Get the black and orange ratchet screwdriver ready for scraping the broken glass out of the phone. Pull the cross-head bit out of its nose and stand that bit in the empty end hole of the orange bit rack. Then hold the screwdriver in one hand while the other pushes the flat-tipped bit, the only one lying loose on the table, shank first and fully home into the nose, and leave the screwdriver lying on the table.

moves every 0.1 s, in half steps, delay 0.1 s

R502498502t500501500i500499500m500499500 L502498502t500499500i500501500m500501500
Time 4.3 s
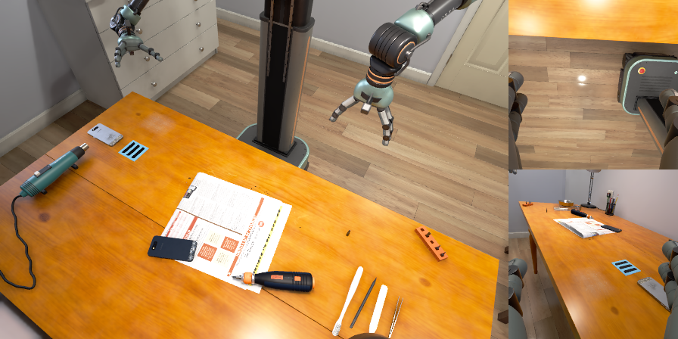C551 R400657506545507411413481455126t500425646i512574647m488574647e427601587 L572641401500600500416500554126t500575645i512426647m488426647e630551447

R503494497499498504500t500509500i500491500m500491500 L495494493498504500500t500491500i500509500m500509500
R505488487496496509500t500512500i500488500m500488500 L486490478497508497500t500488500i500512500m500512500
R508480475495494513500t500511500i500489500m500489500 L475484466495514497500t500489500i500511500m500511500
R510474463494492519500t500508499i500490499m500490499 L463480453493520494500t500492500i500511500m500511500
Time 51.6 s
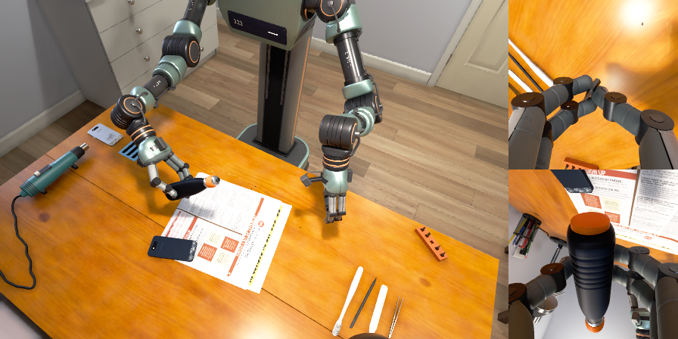C551 R453664369555554436550540577029t500476645i512522646m488521646e445634483 L547670353500593463492537593000t500507645i512491646m488497645e585654433

L419438506509508533500
L419440504509508533500
L417440506507508534500
L417438506507506534500
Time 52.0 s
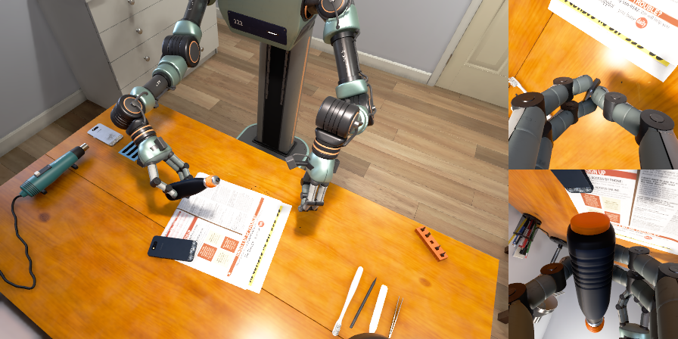C551 R453664369555554436550540577029t500476645i512522646m488521646e445634483 L528657354475592470489528595000t500507645i512491646m488497645e576649427

L419440504507506532500
L419440504507508532500
L419440506507508532500
L417440506507506532500
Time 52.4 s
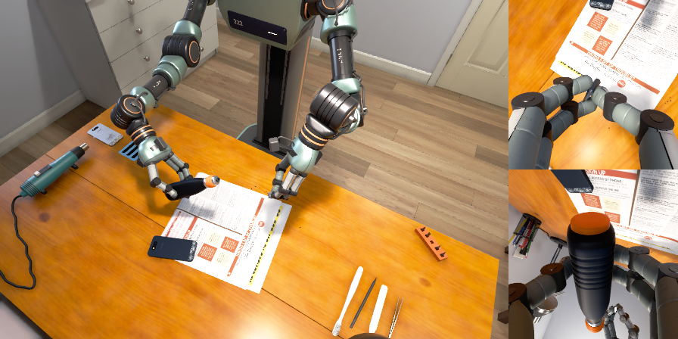C551 R453664369555554436550540577029t500476645i512522646m488521646e445634483 L509644355452585477489520597000t500507645i512491646m488497645e567645423

L421444507506506530500
L431460513500502518500
L449480517495496505500
Rt500528488i500479493 L465494519492494498500
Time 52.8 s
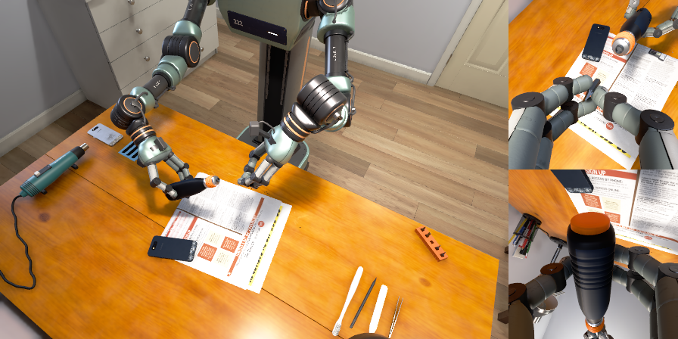C551 R453664369555554436550540577029t500476645i512522646m488521646e446634483 L494636357440577479487517598000t500507645i512491646m488497645e557643422

L478500516493496496500
L490502510497498497500
L497500503498498498500
hold
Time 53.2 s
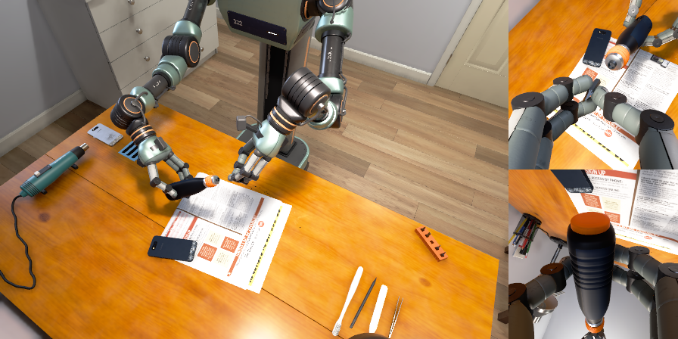C551 R453664369555554436550540577029t500476645i512522646m488521646e446634483 L491636358443578475485520597000t500507645i512491646m488497645e554645424

hold
L499498504503504503500
L500500502506508508500
L498502500511510513500
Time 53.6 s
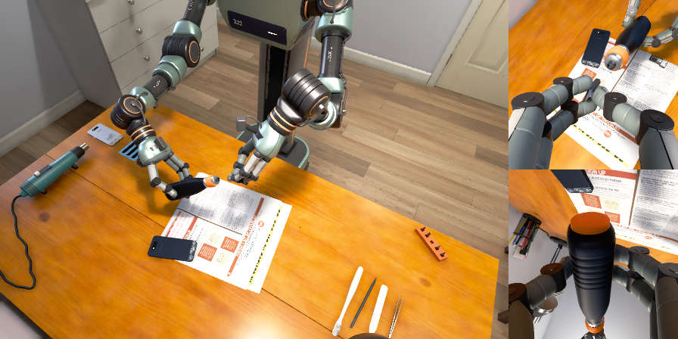C551 R453664369555553436550540577029t500476645i512522646m488521646e446634483 L491637358440577478488518598000t500507645i512491646m488497645e555644423

L498506500515512516500
L496508499516516518500
L494508499518518520500
L494506499518516520500
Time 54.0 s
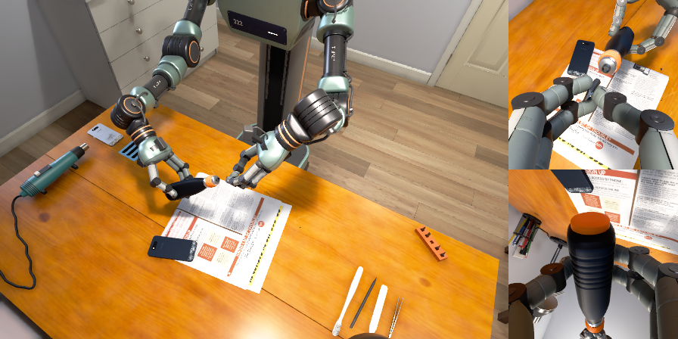C551 R453664369555554436550540577029t500476645i512522646m488521646e446634483 L490639358429570495497504600000t500507645i512491646m488497645e558642421

L496506501516516518500
L495506503513512515500
L493504505510508510500
L488502508505506505500
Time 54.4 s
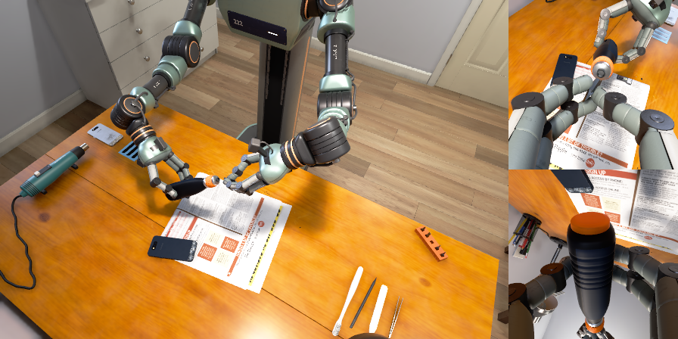C551 R453664369555554436550540577029t500476645i512522646m488521646e446634483 L488640358421561510507493600000t500507645i512491646m488497645e559640420

L485502511
L490502510
hold
hold
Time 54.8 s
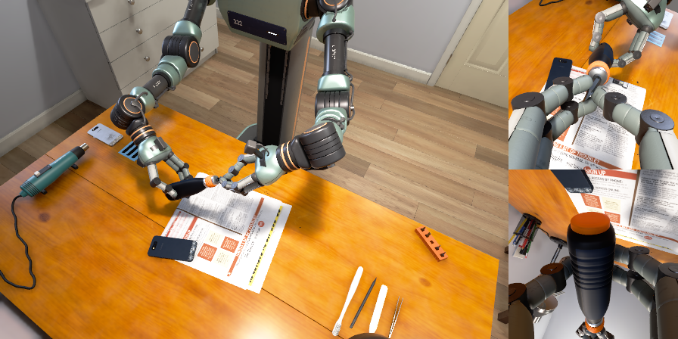C551 R453664369555554436550540577029t500476645i512522646m488521646e446634483 L486641359421560511508493599000t500507645i512491646m488497645e558640420

hold
L497498505
L494500507
L492500506502500500500
L495500505
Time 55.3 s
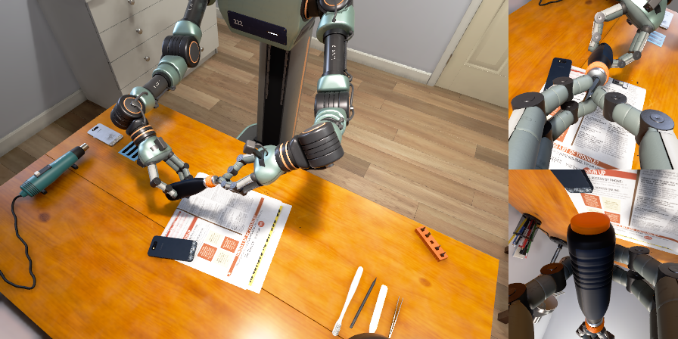C551 R453664369555554436550540577029t500476645i512522646m488521646e446634483 L485642359421560511508492599000t500507645i512491646m488497645e557640420

L495500503
L497502503
L497500503
L500502502
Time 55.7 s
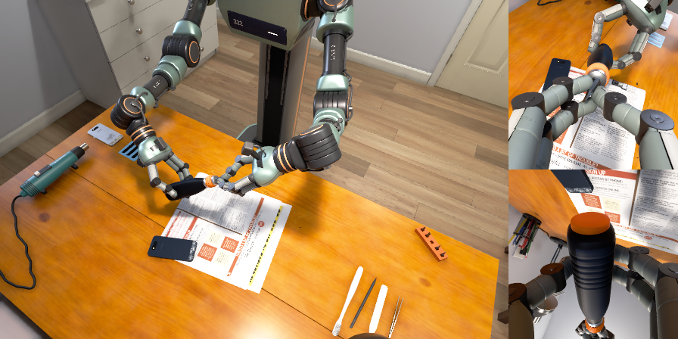C551 R453664369555554436550540577029t500476645i512522646m488521646e446634483 L485642359421560512508492599000t500507645i512491646m488497645e557641420

L500502500
L500502500498500500500
L500498502493496494500
L499496504489490487500
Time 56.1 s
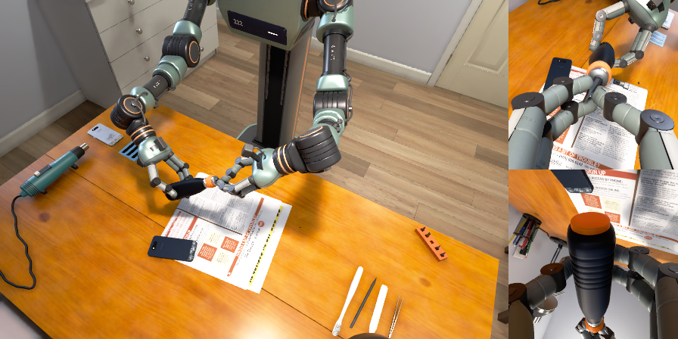C551 R453664369555554436550540577029t500476645i512522646m488521646e446634483 L485643359422562510507494600000t500507645i512491646m488497645e556641421

L498492508484488482500
L498492510482486480500
L495492511482484478500
L493492511482484478500
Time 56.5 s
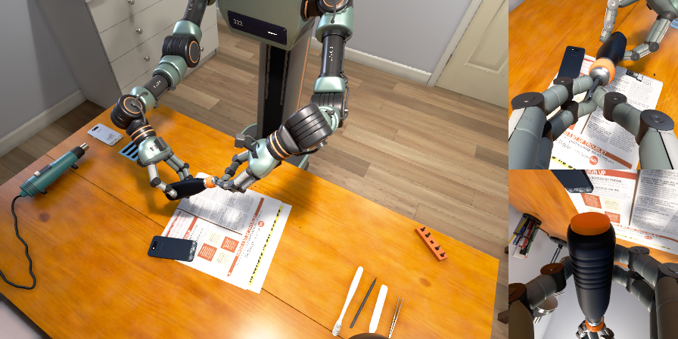C551 R453664369555554436550540577029t500476645i512522646m488521646e446634483 L485642359432573493497506600000t500507645i512491646m488497645e553644423

L493492511482486478500
L493492511482486480500
L495494511489490487500
L496496507
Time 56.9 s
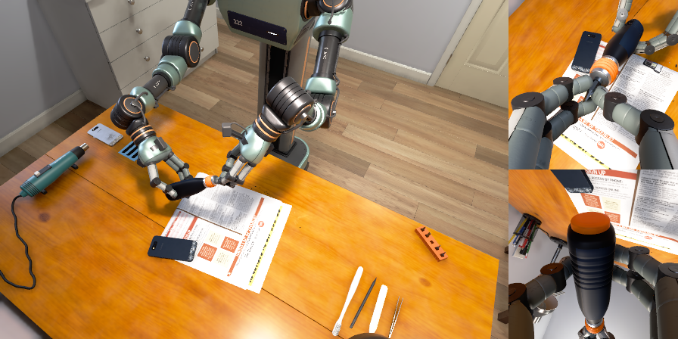C551 R453664369555553436550540577029t500476645i512522646m488521646e446634483 L484642361444580478488519598000t500507645i512491646m488497645e547647426

L497498503
hold
hold
hold
Lt500497499i500503499m500501500
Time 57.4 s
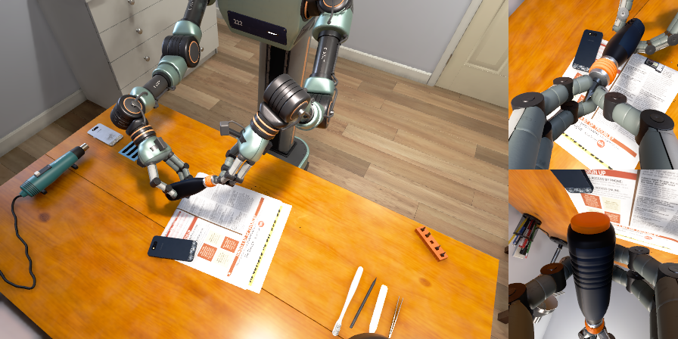C551 R453664369555553436550540577029t500476645i512522646m488521646e446634483 L483642361444580478488518598000t500507645i512491646m488497645e546647426

Lt500501500i500501500m500501500
Lt500502500i500499500m500498500
Lt500503500i500498500m500497500
Lt500504500i500496500m500495500
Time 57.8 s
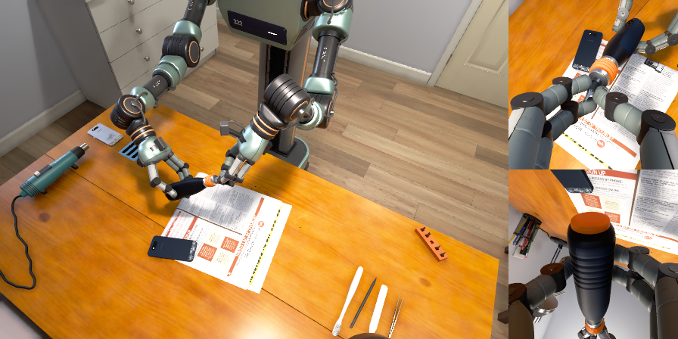C551 R453664369555553436550540577029t500476645i512522646m488521646e446634483 L483642361444580478488518598000t500508645i512490647m488496645e546647426

Lt500503500
Lt500503500i500499499m500498500
hold
L502498502i500501500
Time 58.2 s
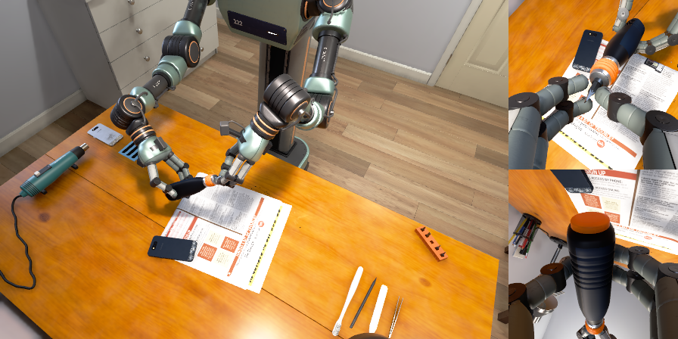C551 R453664369555553436550540577029t500476645i512522646m488521646e446634483 L483642361444580478488518598003t500510644i512488646m488492645e546647426

L503496503498498502500t500502501
L506496501t500502501
L506494501498496502500t500500501
L504494501t500500501m500498501
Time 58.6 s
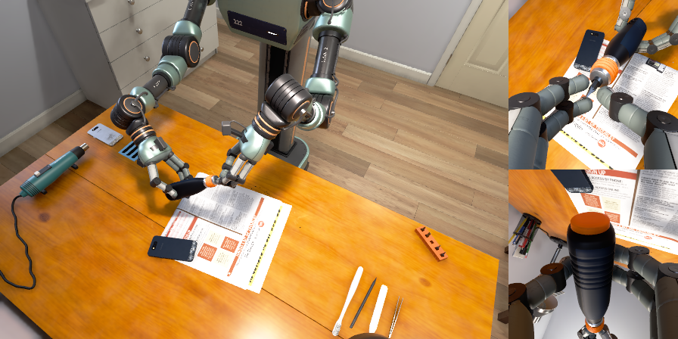C551 R453664369555553436550540577029t500476645i512522646m488521646e446634483 L484641361443579476486520597005t500512645i512488647m488492645e548647426

Lt500501500m500497501
Lm500496501
Lt500496500i500504500m500502501
Li500505500
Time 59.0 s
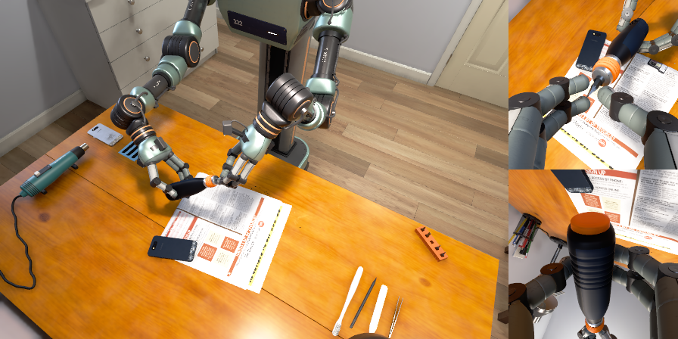C551 R453664369555553436550540577029t500476645i512522646m488521646e446634483 L485641360443579476486520597006t500512645i512489647m488490646e548647426

Li500505500
Lt500495500i500505500m500505500
Lt500495498i500504498m500503499
Lt500490494i500508495m500507496
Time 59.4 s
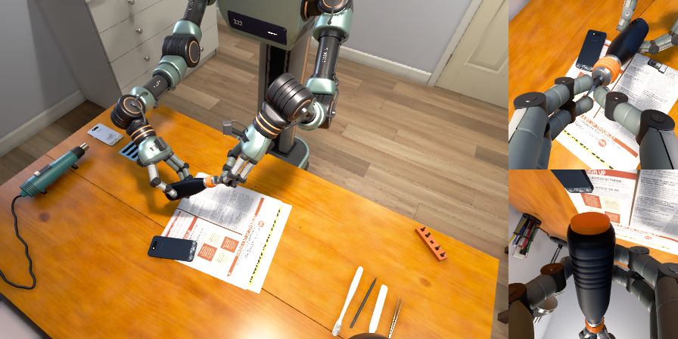C551 R453664369555554436550540577029t500476645i512522646m488521646e446634483 L485641360443579476486520597000t500507645i512492647m488495646e548647426

Lt500486491i500513493m500509494
Lt500488493m500508496
Lm500507497
Lt500490496i500512495
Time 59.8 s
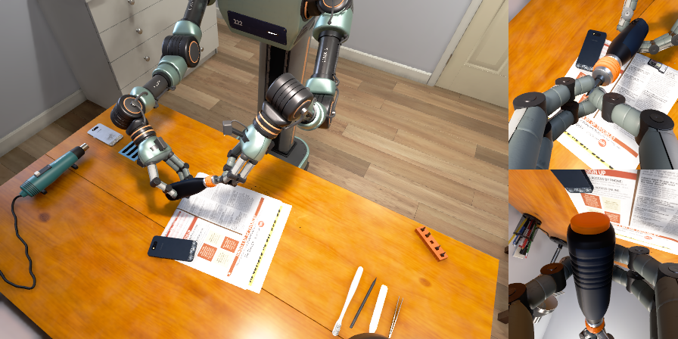C551 R453664369555554436550540577029t500476645i512522646m488521646e446634483 L485641360443579476486520597000t500504643i512494646m488498644e548647426

hold
hold
L499498504m500507497
L499500504
L495502505
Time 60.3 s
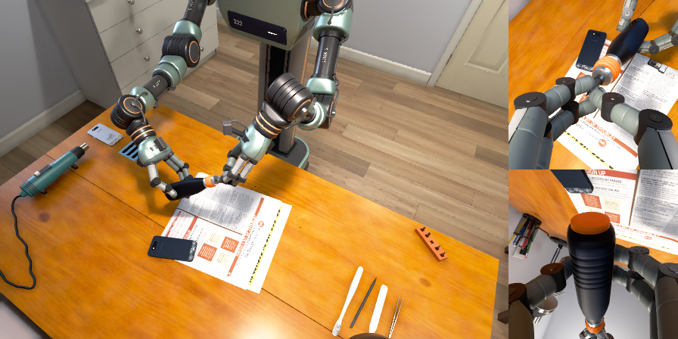C551 R453664369555554436550540577029t500476645i512522646m488521646e445634483 L485641360443579476486520597000t500504644i512494646m488498644e548648426

L493502505
L492504506i500513494
L492504506
L492504506
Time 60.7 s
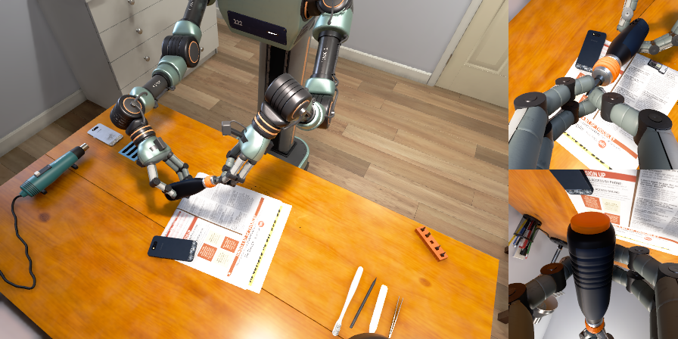C551 R452665369555554436550540577029t500476645i512522646m488521646e445634483 L484642361443579476486520597000t500504643i512493646m488498644e547648427

Rm500476490 L493504505
L493506505
L492506506
L492504506
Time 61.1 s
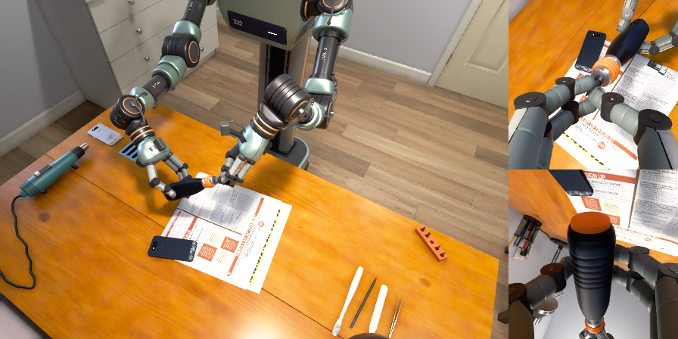C551 R452665369555554436551540577029t500476645i512522646m488521646e445634483 L483642361443579475486520597000t500504643i512493646m488498644e547648427

hold
hold
L497502503
L502498502i500514493
L502496502
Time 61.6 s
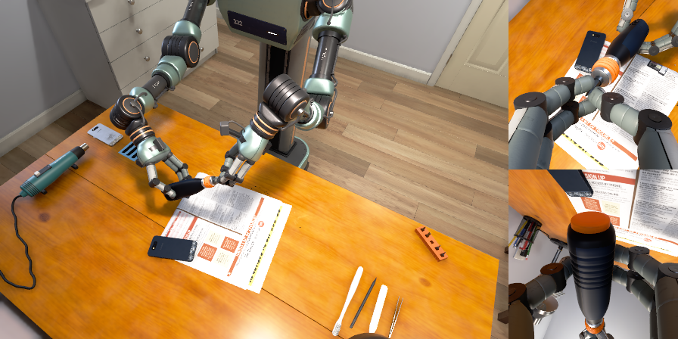C551 R452665369555554436551540577029t500476645i512522646m488521646e445634483 L483642361443579475486520597000t500504643i512493646m488498644e547648427

L503496503
L503496503
L504494501
L504494501
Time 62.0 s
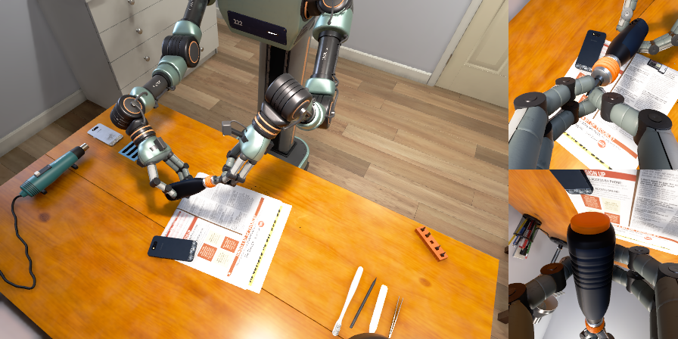C551 R453664369555554436550540577029t500476645i512522646m488521646e446634483 L484641361443579476486520597000t500504644i512494646m488498644e548648426

L503494503
L503494503
hold
hold
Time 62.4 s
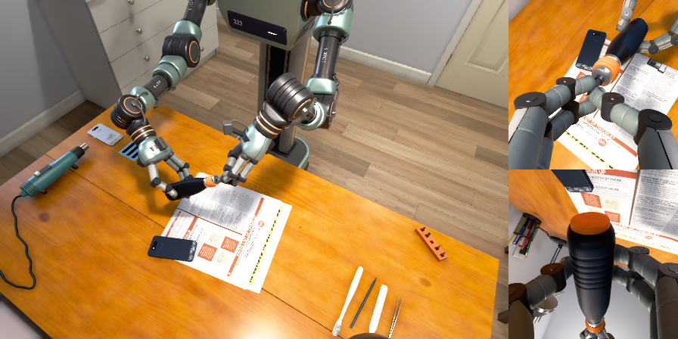C551 R453664369555553436550540577029t500476645i512522646m488521646e446634483 L485641360443579476486520597000t500504644i512494646m488498644e548647426

hold
Lt500495498i500507497m500504499
Lt500499500i500500501m500501500
Lt500501500i500498500m500499500
Lt500502499i500497499m500497499
Lt500503499i500497499m500496499
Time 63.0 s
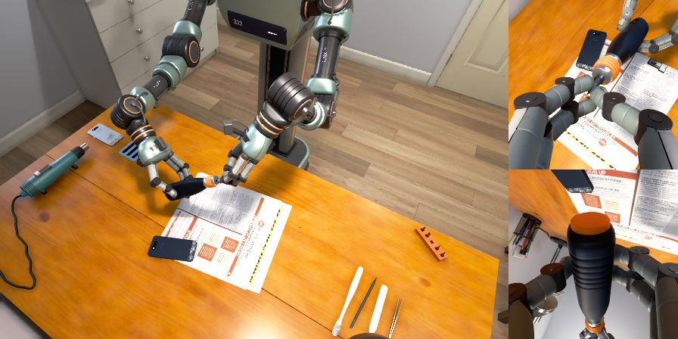C551 R453664369555554436550540577029t500476645i512522646m488521646e446634483 L485641360443579476486520597000t500506644i512492646m488496645e548647426

Lt500506500i500494500m500493501
Lt500507501i500495500m500493501
Lm500494502
Lt500503501i500499500m500496501
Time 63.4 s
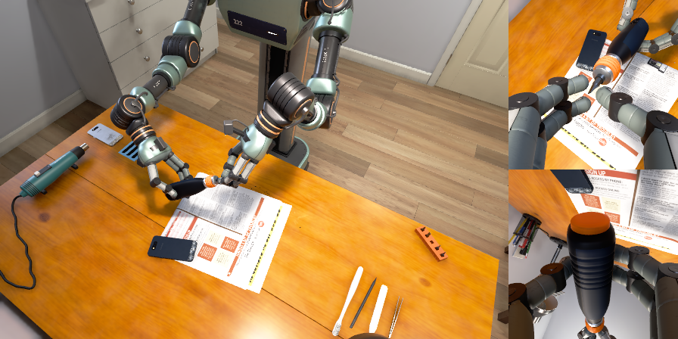C551 R453664369555554436550540577029t500476645i512522646m488521646e446634483 L485641360443579476486520597008t500513645i512487646m488489645e548647426

Lt500502501m500497501
L506492501t500510501i500491501m500490501
L519482498t500510500m500490500
L530472494m500492500
L539466492
